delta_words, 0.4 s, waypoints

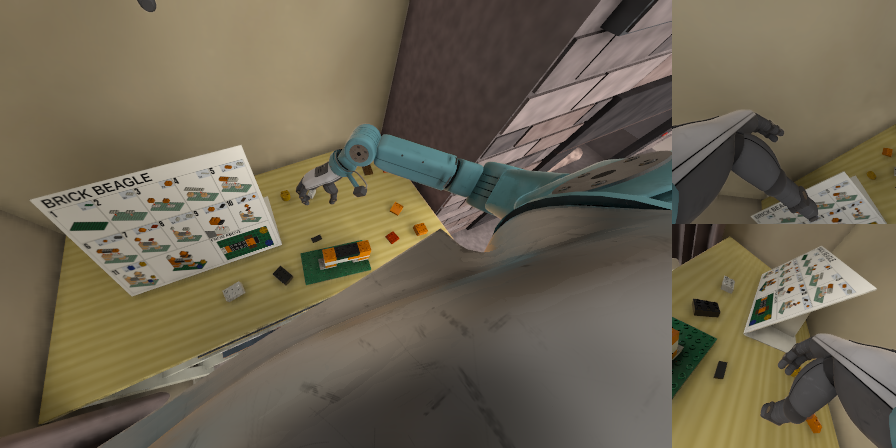R -48 538 362, 0 100 -1, -100 0 7, 56, tips 15 11 125, 24 82 125, 7 82 125. L -226 93 359, 0 100 0, 53 0 -85, 96, tips 15 12 123, 21 -106 124, 4 -106 125. Base. Camera 1356, 0 88 47, 100 0 0

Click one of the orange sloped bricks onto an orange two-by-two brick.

R left 8 down 7 away 38 cw 26 close 1t500500500i501500500m500500500 L right 0 B500500500
